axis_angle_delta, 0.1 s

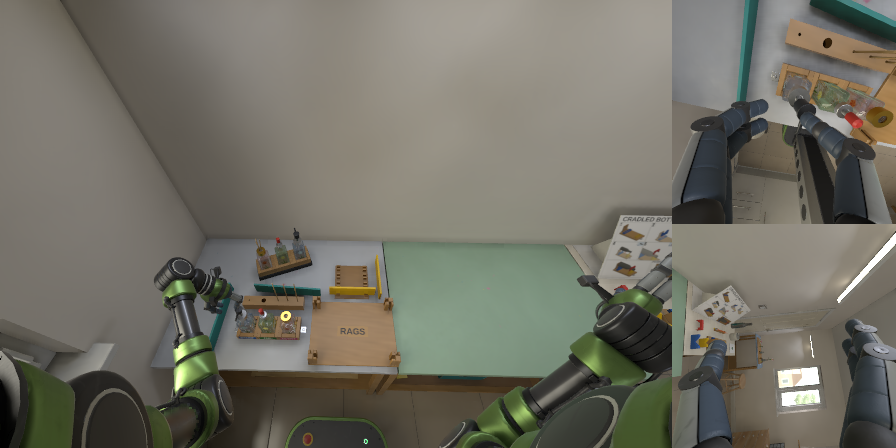R 392 -624 591, 61 -79 4, -3 3 100, 126, tips 0 -75 146, 12 74 147, -12 74 147. L 468 379 214, 0 0 -100, 16 -99 0, 35, tips 0 27 146, 12 -25 147, -12 -25 147. Base. Camera 111 2 1051, 66 2 -75, 3 -100 0

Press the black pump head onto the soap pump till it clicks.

right position: 0.1 0.0 -0.1; rotation: -0.01 1.00 -0.07 0.1; index: 0.0 0.0 0.0; middle: 0.0 0.0 0.0
left position: 0.1 -0.3 -0.1; rotation: 0.95 0.31 0.00 1.1; gripper: 3.6; thumb: 0.0 0.0 0.0; index: 0.0 -0.2 0.0; middle: 0.0 -0.2 0.0
base: 0.0 0.0 0.0
